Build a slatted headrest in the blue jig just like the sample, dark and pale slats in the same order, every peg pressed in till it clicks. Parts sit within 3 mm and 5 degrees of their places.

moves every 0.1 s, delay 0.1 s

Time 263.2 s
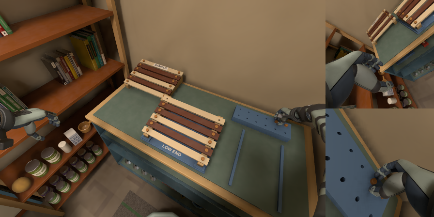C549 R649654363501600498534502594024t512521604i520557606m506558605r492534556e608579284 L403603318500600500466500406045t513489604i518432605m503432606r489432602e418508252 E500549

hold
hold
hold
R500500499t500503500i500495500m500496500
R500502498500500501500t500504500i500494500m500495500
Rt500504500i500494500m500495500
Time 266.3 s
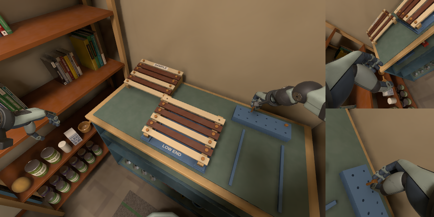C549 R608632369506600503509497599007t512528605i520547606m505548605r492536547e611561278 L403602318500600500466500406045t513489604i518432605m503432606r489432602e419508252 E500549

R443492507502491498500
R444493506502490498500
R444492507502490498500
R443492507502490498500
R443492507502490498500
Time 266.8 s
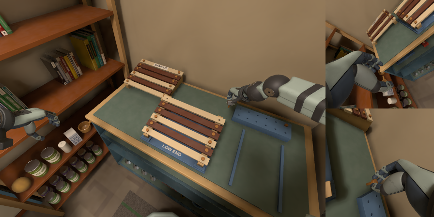C549 R579629373509599507492494599007t512528605i520547606m505548605r492536547e604558286 L403603318500600500466500406045t513489604i518432605m503432606r489432602e419508252 E500549

R444492506501490498500e473495521
R445493506501491498500e471497521
R444493506502491498500e469497520
R444493507502490498500e466496519
R444493506502490498500e464497518
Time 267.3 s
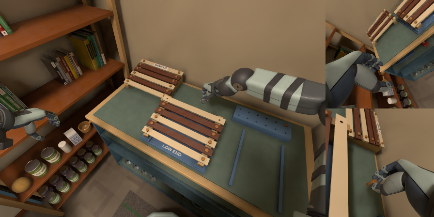C549 R550625377512599511475492596007t512528605i520547606m505548605r492536547e590554296 L403603318500600500466500406045t513489604i518432605m503432606r489432602e419508252 E500549

R445492506502491498500e462499517
R444492506502490498500
R445492506502490498500
R446494506502490498500
R453498506502492498500
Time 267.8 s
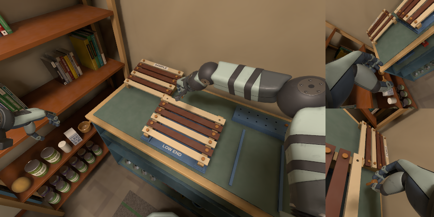C549 R521621382513598517457490590007t512528605i520547606m505548605r492536547e570553304 L403603318500600500466500406045t513489604i518432605m503432606r489432602e419507252 E500549

R463503506501493499500
R480511505501496499500
R495516504
R502512502
R503504500
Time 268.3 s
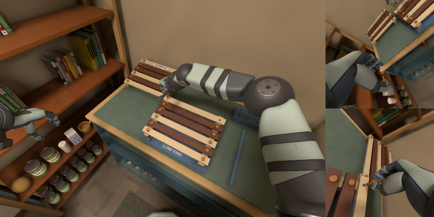C549 R505625385514597520448490585007t512528605i520547606m505548605r492536547e556556307 L404603318500600500466500406045t513489604i518432605m503432606r489432602e420507252 E500549

hold
hold
hold
R501499499
R502499499
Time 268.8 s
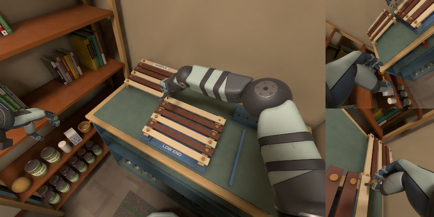C549 R505626385514597520449490585007t512528605i520547606m505548605r492536547e556557308 L403603318500600500466500406045t513489604i518432605m503432606r489432602e419507252 E500549

R503499499
hold
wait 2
R500501498
R500503498501500501500
R500504499
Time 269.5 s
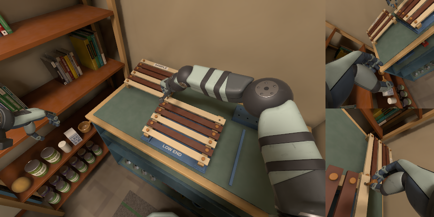C549 R505626385514597520449490585007t512528605i520547606m505548605r492536547e556557308 L403603318500600500466500406045t513489604i518432605m503432606r489432602e419507252 E500549

R502503501
R502502501
R501502500
hold
hold
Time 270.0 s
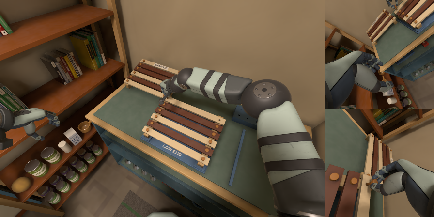C549 R505628386513597521449489585007t512528605i520547606m505548605r492536547e556558308 L403603317500600500466500406045t513489604i518432605m503432606r489432602e419507252 E500549

hold
R502501499
R503504500
R503505500e501509502
R502505500
R502506500
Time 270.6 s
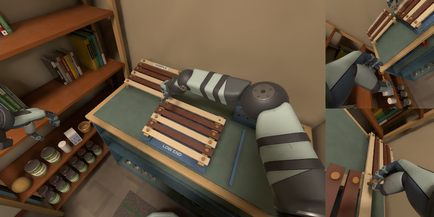C549 R505630386513597521449489585007t512528605i520547606m505548605r492536547e557560308 L403603318500600500466500406045t513489604i518432605m503432606r489432602e419508252 E500549

R502508500
R503510501
R503511501
hold
hold
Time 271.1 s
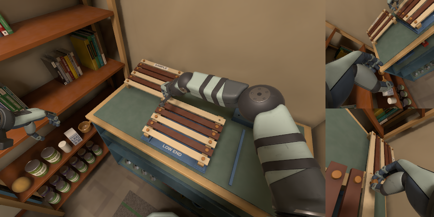C549 R506633388513597521449488585006t512528605i520547606m505547605r492536547e557563309 L403603318500600500466500406045t513489604i518432605m503432606r489432602e419508253 E500549

hold
R502502499t501507498i499496498m500497498
R501497498t500501500i500500501m500500501
R500492497t500499500i500501500m500501500
R499488498
R496488502t500499500i500500499m500501499
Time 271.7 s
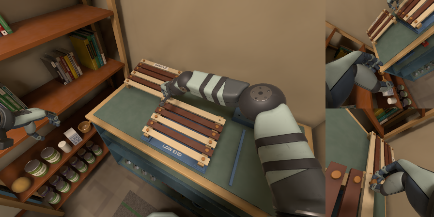C549 R505631387513597520449489585009t512527605i520548606m505549606r492536547e556562308 L403603318500600500466500406045t513489604i518432605m503432606r489432602e419508252 E500549

R495491507t500498500i500503500m500503500r500499501
R496498508t500495500i500508500m500506500r500499504
R499505506m500506500r500499504
R501509503t500498500r500499505
R503509502r500499505
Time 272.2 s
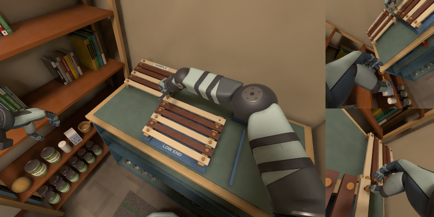C549 R503630390513597521449489585020t512522605i520555606m505555605r492535550e552562309 L403603318500600500466500406045t513489604i518432605m503432606r489432602e419508252 E500549

R504513501t501501500
R504514502
R503512502t501501500r500500501
hold
hold
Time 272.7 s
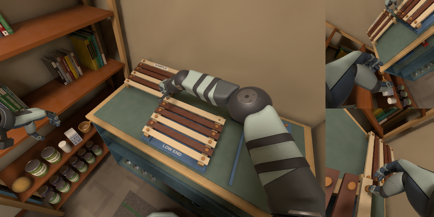C549 R504633392513597521449489585021t513522605i520556606m505556605r492534555e551564310 L403603318500600500466500406045t513489604i518432605m503432606r489432602e419508253 E500549

R503497497t500500499i500502500m500502501
R506488494500501500500m500502500
R522484491500504501500t500498500
R541486486500506502500
R553495485499508502500e546493493
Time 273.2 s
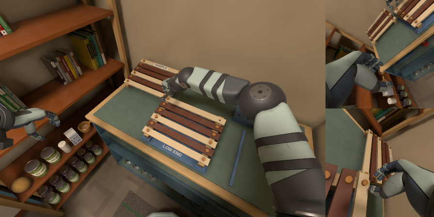C549 R510629388513597519452489587023t513522604i520558606m505558605r492534555e556560308 L404603317500600500466500406045t513489604i518432605m503432606r489432602e420507252 E500549

R558502486498509502500e545499491
R557506488498509502500e542501489
R557506489498509502500
R556506489498509502500
R557506488498509502500
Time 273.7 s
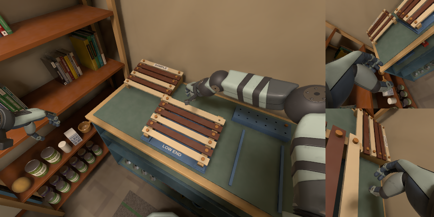C549 R538631382512598515467490594024t513521604i520558606m505558605r492534555e579558303 L403603318500600500466500406045t513489604i518432605m503432606r489432602e419508252 E500549

R556505487499509502500
R557505487498509502500e533506480
R557505488498509502500
R558506488498509502500
R557506488499509502500
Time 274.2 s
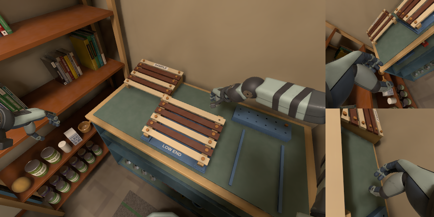C549 R568633376510599510483492598024t513521604i520558606m505558605r492534555e597559293 L403603318500600500466500406045t513489604i518432605m503432606r489432602e419508252 E500549

R556506488499509502500
R556506488498509502500
R557505488498509502500e518509481
R556505488499509502500
R555505487499509502500
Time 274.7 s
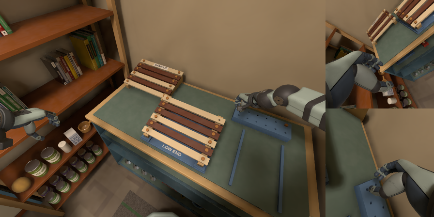C549 R597637370507600506499494600024t513521604i520558606m505558605r492534555e609562281 L403602318500600500466500406045t513489604i518432605m503432606r489432602e419507252 E500549

R557505487498509502500
R556505488498509502500
R555506488498509502500
R555506487499509502500
R555505487499509502500
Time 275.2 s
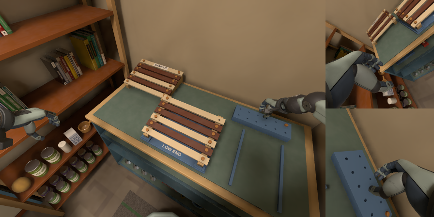C549 R626640364504600501516498599024t513521604i520558606m505558605r492534555e614565275 L403602318500600500466500406045t513489604i518432605m503432606r489432602e419508252 E500549

R556505487499509502500
R554505488498509501500
R552507488498509501500
R538513491499506501500
R523521494500504501500
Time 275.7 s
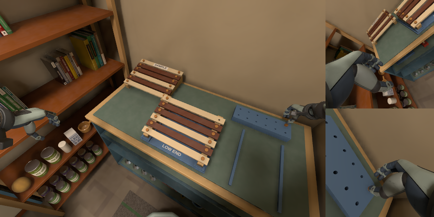C549 R654644358500600498532502595024t513521604i520558606m505558605r492534555e613571278 L403602318500600500466500406045t513489604i518432605m503432606r489432602e419508252 E500549

R510523497500502500500
R502521498
R499512499
R499504498
hold
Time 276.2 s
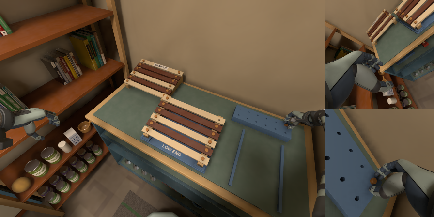C549 R659654357500600498534502594024t513521604i520558606m505558605r492534555e609582283 L403602318500600500466500406045t513489604i518432605m503432606r489432602e418507252 E500549

hold
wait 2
R498498499
R497498499
hold
hold
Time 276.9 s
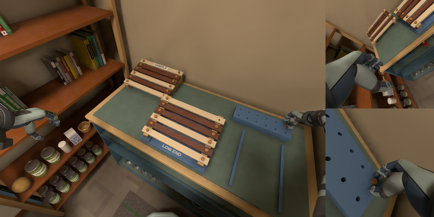C549 R658654357500600498534502594024t513521604i520558606m505558605r492534555e609581283 L403602318500600500466500406045t513489604i518432605m503432606r489432602e419507252 E500549

hold
R499500499t500503500i500495499m500497500
R499501499501500500500t500505500i500494499m500495500
R498501499i500495500
Rt500504500i500496500m500495500
Rt500504500i500496500m500495500
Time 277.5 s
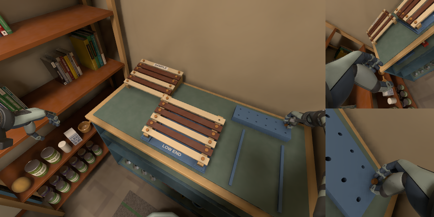C549 R658654358500600499534501594016t512524604i520552605m505553605r492534555e609581282 L403602318500600500466500406045t513489604i518432605m503432606r489432602e419508252 E500549

Rt500504500i500495500m500495500
Rt500504500i500495500m500495500
Rt500505500i499500500m500501500
Rt500505499i499499499m500498499
Rt501509497i499496498m500496498r500500498
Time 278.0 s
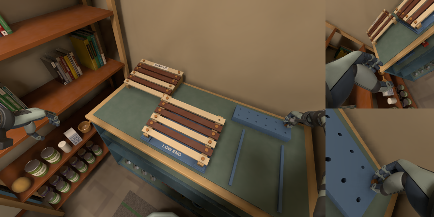C549 R658654358500600499534501594010t512527605i520549606m505550606r492534555e609581282 L403602318500600500466500406045t513489604i518432605m503432606r489432602e419508252 E500549

Rt502512495i499493497m500493496
Rm499493497r500500497
R499496499t501512496i498493498m499493497
R499490499r500500498
R499482498r500500498
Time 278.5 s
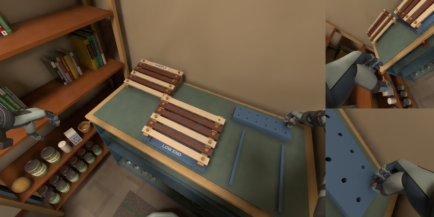C549 R658654358500600498534502594007t513529604i520548605m505549605r492534552e609581282 L403602318500600500466500406045t513489604i518432605m503432606r489432602e418508252 E500549

R499476498
R499471498r500500498
R497469498500499499500
R484471498500496499500r500501498e510480486
R470475496501492498500
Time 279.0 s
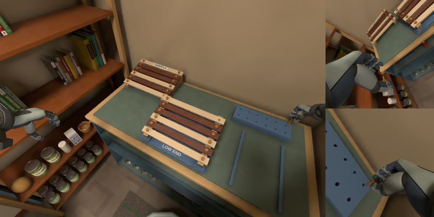C549 R657641357500600499533501595007t513529604i520548605m505548605r492534549e612572279 L403602318500600500466500406045t513489604i518432605m503432606r489432602e419507252 E500549

R456479494502489497500
R448484493502487497500r500501499
R445488493502486497500
R445490494502485497500
R444490494502485497500
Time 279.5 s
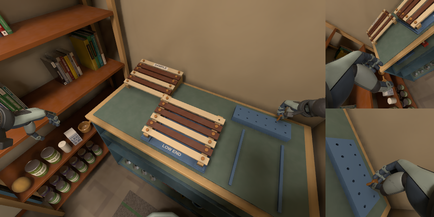C549 R633632355506600503511496599007t513529604i520548605m505548605r492536547e620565265 L403602318500600500466500406045t513489604i518432605m503432606r489432602e419508253 E500549

R445489494502486497500
R445489493502486498500
R445489493502485498500
R445489493502485497500e499498502
R445489494502486497500e498497505
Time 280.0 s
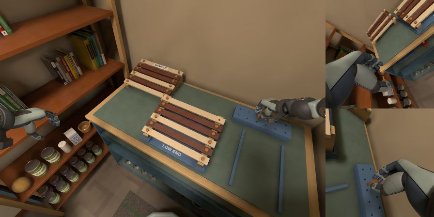C549 R605627352509599509484492598007t513529604i520548605m505548605r492536547e622563259 L403602318500600500466500406045t513489604i518432605m503432606r489432602e419508253 E500549

R445490494502486497500
R445490493502486497500
R445489493503486497500
R446489494503485497500
R453495495502487498500t500512497
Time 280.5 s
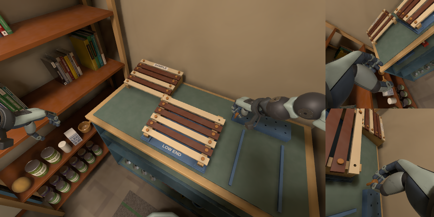C549 R577622349513598517460490591007t513529604i520548605m505548605r492536547e619560263 L403603318500600500466500406045t513489604i518432605m503432606r489432602e419508253 E500549

R462502497501490498500
R479511499501494499500
R494515502
R502512501
hold
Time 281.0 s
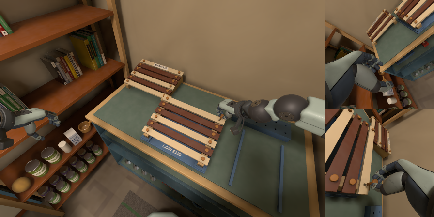C549 R564626349513597520448489585007t512529605i520548605m505549605r492536547e616557270 L403603318500600500466500406045t513489604i518432605m503432606r489432602e419508252 E500549

R500500499500500500500
hold
hold
R499502499
R499504500500500499500
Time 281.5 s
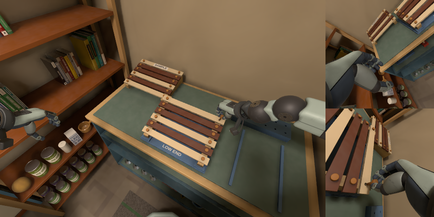C549 R564626349513597520448489585007t512529605i520548605m505549605r492536547e616558271 L403603318500600500466500406045t513489604i518432605m503432606r489432602e419508253 E500549

R499504501
R500503502
R500503501
hold
hold
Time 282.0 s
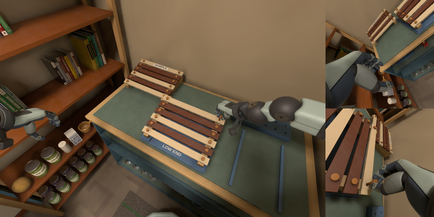C549 R564629350513597520448490585007t512529605i520548605m505549605r492536547e615558272 L403603318500600500466500406045t513489604i518432605m503432606r489432602e419508253 E500549

R501500499
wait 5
R500500498
hold
hold
hold
R501501500
R501504500
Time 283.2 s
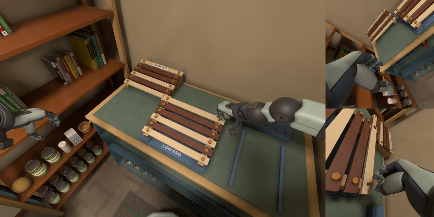C549 R564629350513597520448490585007t512529605i520548605m505549605r492536547e615558272 L403603318500600500466500406045t513489604i518432605m503432606r489432602e419508253 E500549

R501505500
R501505500
R501506500
R501508501
R502510501
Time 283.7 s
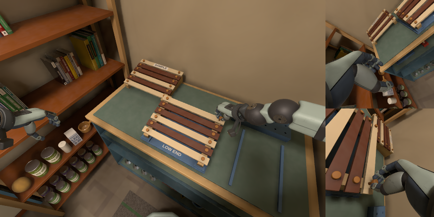C549 R565631351513597520448490585007t512529605i520547605m505549605r492536547e615559273 L403603318500600500466500406045t513489604i518432605m503432606r489432602e419508253 E500549

R502510501
R502508500
hold
hold
R502501499t500510497i500496499m500496499
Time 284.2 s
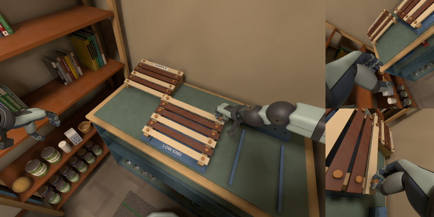C549 R565634352513597520448489585007t512529605i520547605m505548605r492536547e615560274 L403603318500600500466500406045t513489604i518432605m503432606r489432602e419508253 E500549

R501497498t500503499i500499500m500499500
R500492497t500499500i499500500m500500499
R498488498i499500500m500500499e500498499
R495487503t500499500i499500499m500500499
R493492508t500498500i500503500m500503501r500500501
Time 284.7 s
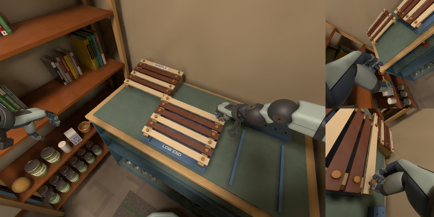C549 R564631351513597520448490585008t512527605i519548606m504549604r492536547e615559273 L403603318500600500466500406045t513489604i518432605m503432606r489432602e419508252 E500549

R494499510t501495500i500507500m500507501r500499504
R497505507r500498505
R500509503m501504500r500498505
R502510501t500499500i501502500r500499504
R504513501
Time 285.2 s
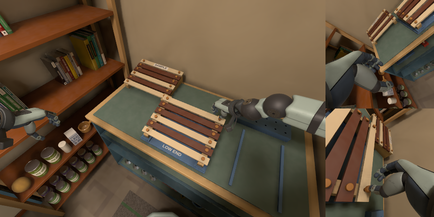C549 R562630355513597520448490585020t513522605i519554605m505555605r492534552e612558277 L403603318500600500466500406045t513489604i518432605m503432606r489432602e419508253 E500549

R504514502
Rr500500501
hold
Rt500501500
hold
R503506499t501499500i500502500m500502500
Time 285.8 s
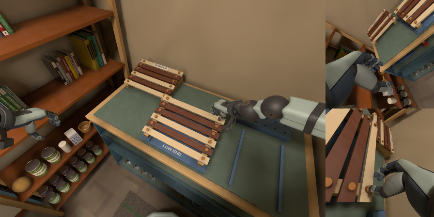C549 R563633357513597520448490585021t512522604i520555605m505556605r492533555e612559279 L403603318500600500466500406045t513489604i518432605m503432606r489432602e419508254 E500549

R502498498t501495500i500506500m500506500
R504488496499501501500t501490500i500509500m500509500
R515475496498505503500t500486500i500511500m500510500
R529467496496509504500t499489500i500510500m500509500
R541468497494513505500m500506500
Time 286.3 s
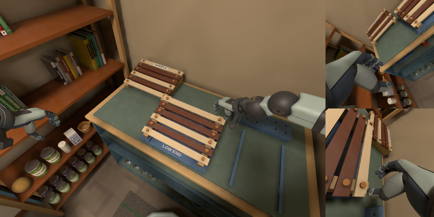C549 R567626354512598516453491588042t513512604i520566605m506566605r492533555e613557274 L403603318500600500466500406045t513489604i518432605m503432606r489432602e419508252 E500549

R547473500493515506500t500498500
R548478502492515507500e505499490
R546479503492514507500
R536484501494511505500
R525487500496508503500
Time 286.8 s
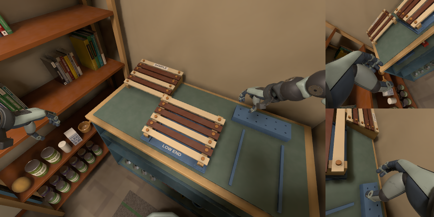C549 R590614355502600501477499597050t513508604i520571605m506570605r492533555e616555267 L403603318500600500466500406045t513489604i518432605m503432606r489432602e419508252 E500549

R513492499
hold
hold
hold
hold
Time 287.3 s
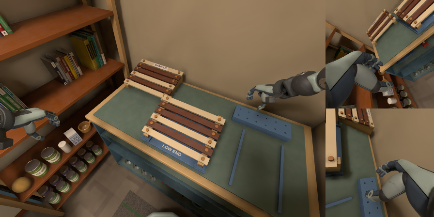C549 R595611355501600499482502598050t513508604i520571605m506570605r492533555e616554267 L403603318500600500466500406045t513489604i518432605m503432606r489432602e419508252 E500549

hold
hold
hold
hold
hold
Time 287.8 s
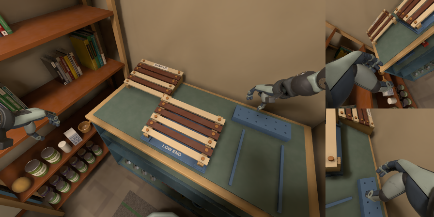C549 R595611355501600499482502598050t513508604i520571605m506570605r492533555e616554267 L403603318500600500466500406045t513489604i518432605m503432606r489432602e419508252 E500549

hold
hold
hold
hold
hold
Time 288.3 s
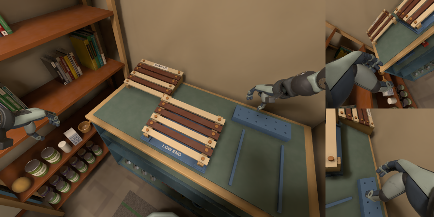C549 R595611355501600499482502598050t513508604i520571605m506570605r492533555e616554267 L403603318500600500466500406045t513489604i518432605m503432606r489432602e419508252 E500549

done
